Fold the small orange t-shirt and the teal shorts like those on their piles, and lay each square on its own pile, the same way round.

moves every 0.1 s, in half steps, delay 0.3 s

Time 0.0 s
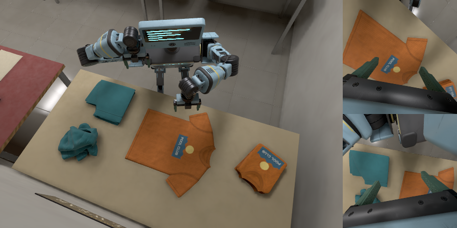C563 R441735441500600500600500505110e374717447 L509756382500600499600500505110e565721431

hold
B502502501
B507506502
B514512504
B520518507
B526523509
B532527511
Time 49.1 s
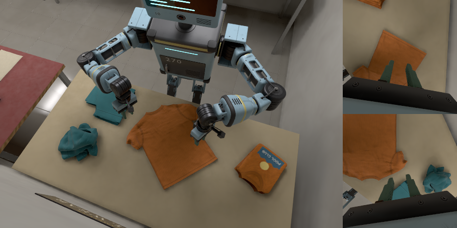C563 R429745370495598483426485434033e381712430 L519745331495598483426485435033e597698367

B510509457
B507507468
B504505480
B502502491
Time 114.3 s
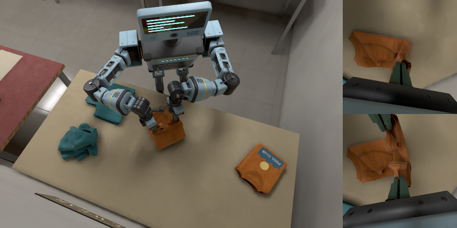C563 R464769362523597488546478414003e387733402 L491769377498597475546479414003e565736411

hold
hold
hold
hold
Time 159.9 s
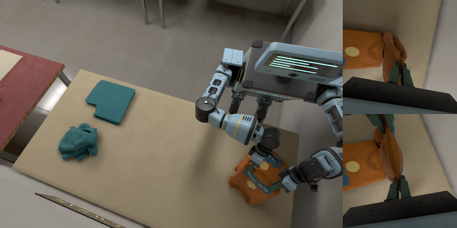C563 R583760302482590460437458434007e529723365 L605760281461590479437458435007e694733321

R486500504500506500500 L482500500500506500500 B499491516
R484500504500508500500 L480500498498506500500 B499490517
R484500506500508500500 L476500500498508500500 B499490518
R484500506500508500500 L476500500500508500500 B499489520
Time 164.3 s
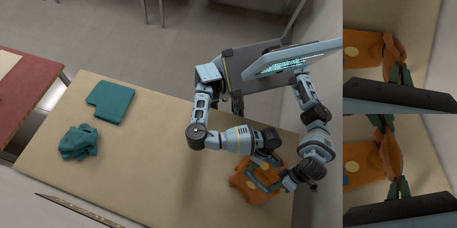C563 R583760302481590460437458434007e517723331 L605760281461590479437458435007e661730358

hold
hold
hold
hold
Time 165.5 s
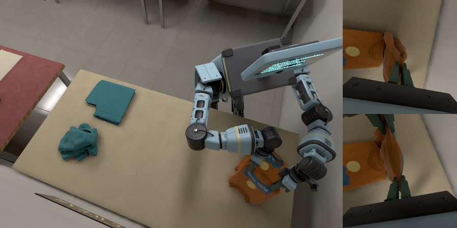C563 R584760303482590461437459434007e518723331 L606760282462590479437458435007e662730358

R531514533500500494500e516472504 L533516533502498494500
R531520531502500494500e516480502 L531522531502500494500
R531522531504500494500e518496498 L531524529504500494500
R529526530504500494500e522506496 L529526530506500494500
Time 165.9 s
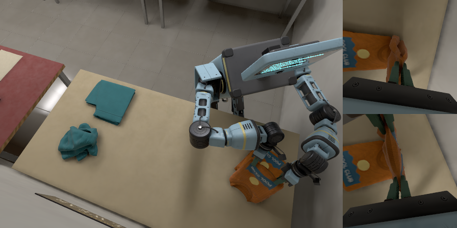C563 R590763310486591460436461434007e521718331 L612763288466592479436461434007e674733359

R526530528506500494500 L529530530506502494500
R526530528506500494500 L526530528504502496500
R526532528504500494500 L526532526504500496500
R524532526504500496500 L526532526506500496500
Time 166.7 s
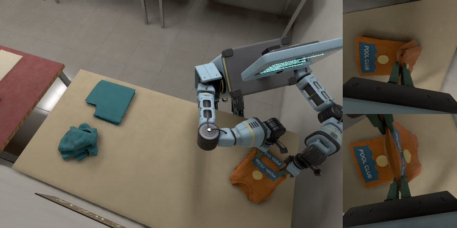C563 R602776322493594466433470432007e529720330 L625775301473595485433470432007e690741364

R522536524504500496500 L524536524504500496500
R522534524504500496500 L522536524504500496500e524508514
R522536524504500496500 L522536524504500496500e522510514
R522536524504500496500 L522534524504500496500
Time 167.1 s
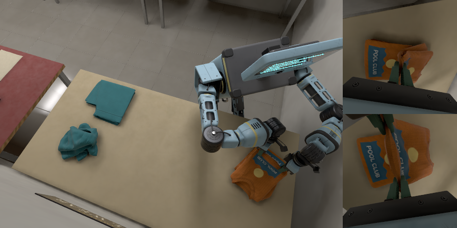C563 R608783328496595469433474431007e534725328 L630783306476596487433474431007e696745366

R522536524 L522536522504500496500
R520532522502500496500 L520534520504500496500
R518530518504502496500 L518528518
R512522514 L514522514502500498500
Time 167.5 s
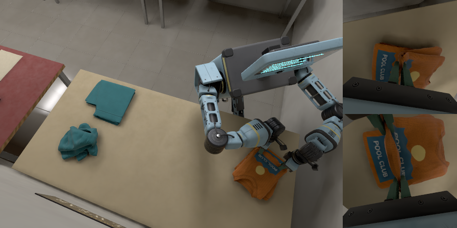C563 R613791333499596471432478430007e539729328 L635791311478597490432478430007e701748370

R508514508502500498500 L508516510502500498500
R504508504 L504508504502500498500
hold
hold
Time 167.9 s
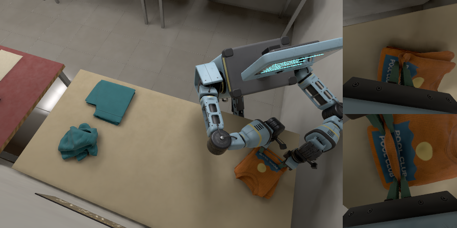C563 R616797336500596473431480430007e543734328 L638796315480598492432480430007e705751372

hold
hold
hold
hold
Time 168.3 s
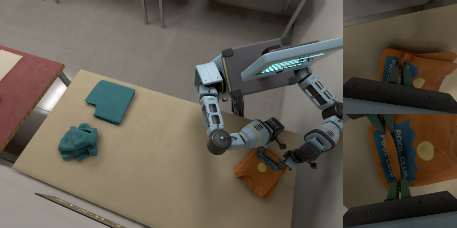C563 R616798337501596473431481430007e544734328 L639797315480598492432481429007e705752373

hold
hold
hold
hold
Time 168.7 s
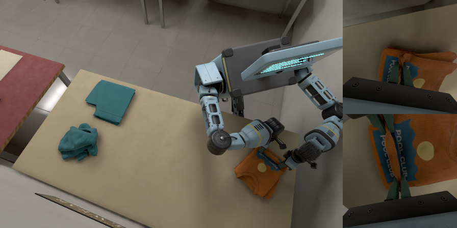C563 R616798337501596473432481430007e544734328 L639797315480598492432481429007e705752373

hold
hold
hold
hold
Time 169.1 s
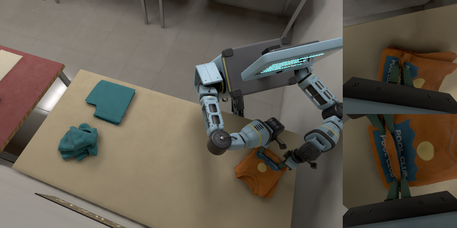C563 R616798337501596473432481430007e544734328 L639797315480598492432481429007e705752373

hold
hold
hold
hold
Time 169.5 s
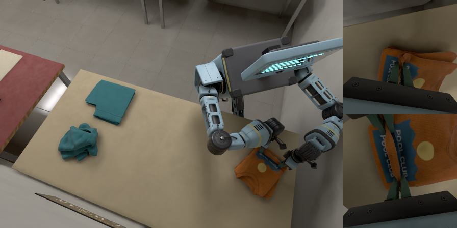C563 R616798337501596473432481430007e544734328 L639797315480598492432481429007e705752373

hold
hold
hold
hold
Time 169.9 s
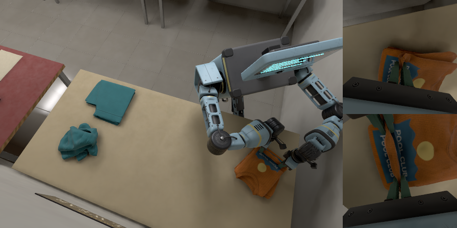C563 R616798337501596473432481430007e544734328 L639797315480598492432481429007e705752373

hold
hold
hold
hold
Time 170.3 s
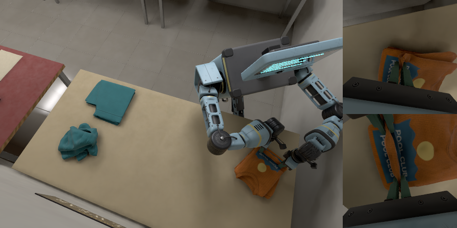C563 R616798337501596473432481430007e544734328 L639797315480598492432481429007e705752373

hold
hold
hold
hold
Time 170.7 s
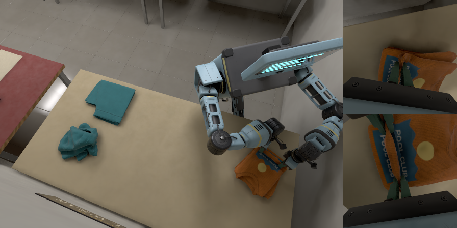C563 R616798337501596473432481430007e544734328 L639797315480598492432481429007e705752373

hold
hold
hold
hold
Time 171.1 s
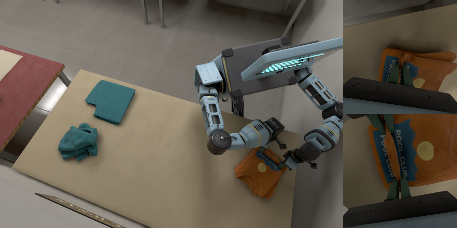C563 R616798337501596473432481430007e544734328 L639797315480598492432481429007e705752373

hold
hold
hold
hold
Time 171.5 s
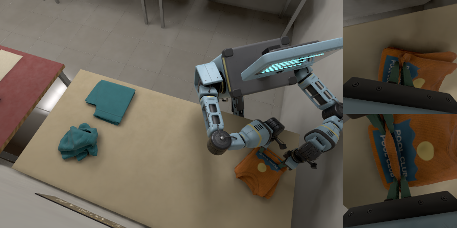C563 R616798337501596473432481430007e544734328 L639797315480598492432481429007e705752373

hold
hold
hold
hold
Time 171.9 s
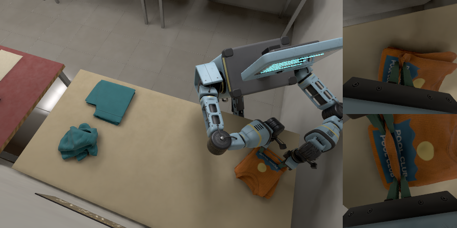C563 R616798337501596473432481430007e544734328 L639797315480598492432481429007e705752373

hold
hold
hold
hold
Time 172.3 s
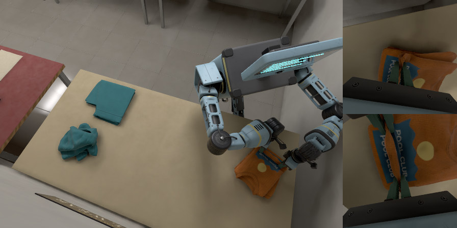C563 R616798337501596473432481430007e544734328 L639797315480598492432481429007e705752373

hold
hold
hold
hold
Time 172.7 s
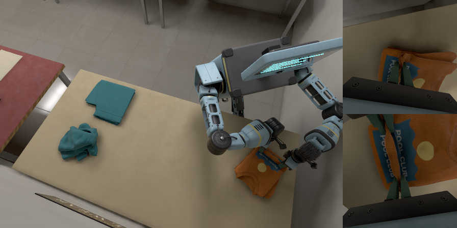C563 R616798337501596473432481430007e544734328 L639797315480598492432481429007e705752373

hold
hold
hold
hold
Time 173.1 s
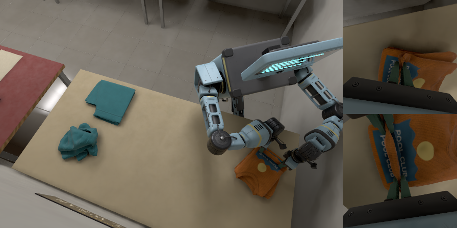C563 R616798337501596473432481430007e544734328 L639797315480598492432481429007e705752373

hold
hold
hold
hold
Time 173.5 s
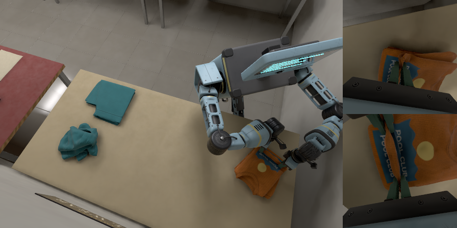C563 R616798337501596473432481430007e544734328 L639797315480598492432481429007e705752373

hold
hold
hold
hold
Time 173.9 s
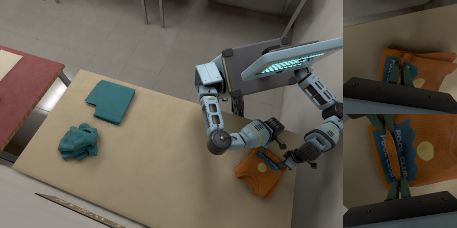C563 R616798337501596473432481430007e544734328 L639797315480598492432481429007e705752373

hold
hold
hold
hold
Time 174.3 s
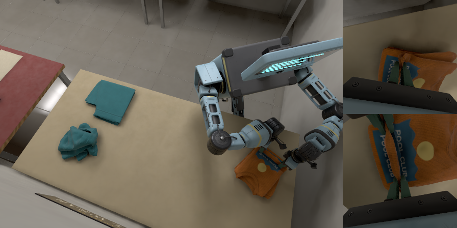C563 R616798337501596473432481430007e544734328 L639797315480598492432481429007e705752373

hold
hold
hold
hold
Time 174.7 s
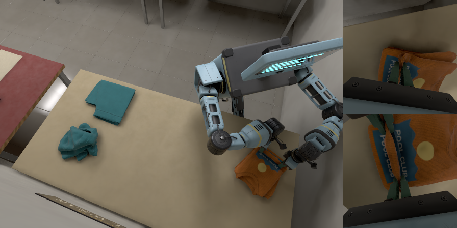C563 R616798337501596473432481430007e544734328 L639797315480598492432481429007e705752373

hold
hold
hold
hold
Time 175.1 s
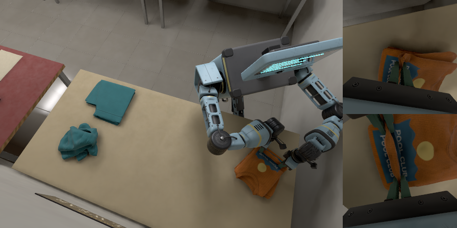C563 R616798337501596473432481430007e544734328 L639797315480598492432481429007e705752373

hold
hold
hold
hold
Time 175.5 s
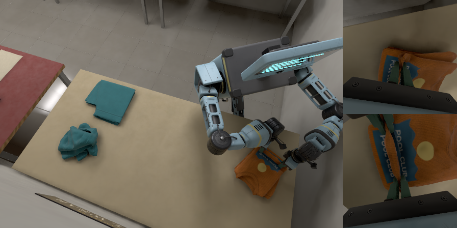C563 R616798337501596473432481430007e544734328 L639797315480598492432481429007e705752373

hold
R504504504504500496500 L504504502504500496500
R506506506506500494500 L506508504506500494500
R504508504508500494500 L506508504506502494500
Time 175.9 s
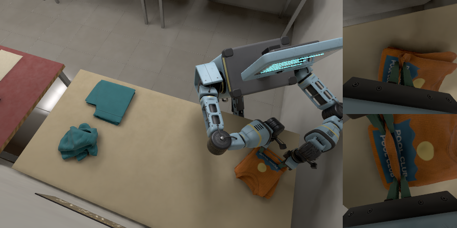C563 R616798337501596473432481430007e544734328 L639797315480598492432481429007e705752373

R504508504508500494500 L506508506506502494500
R504506504 L504508504506500496500
hold
hold
